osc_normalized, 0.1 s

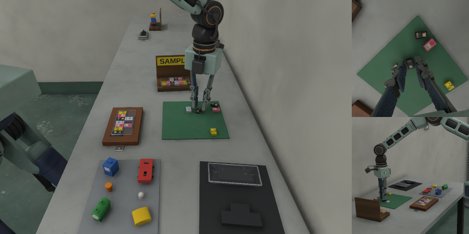R 541 352 839, 0 1 -100, 99 -13 0, 21. Camera 661 -300 1272, -24 76 -60, 95 30 0

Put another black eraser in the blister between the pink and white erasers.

[-0.001, 0.004, -0.009, 0.000, 0.000, 0.000, 0.69]
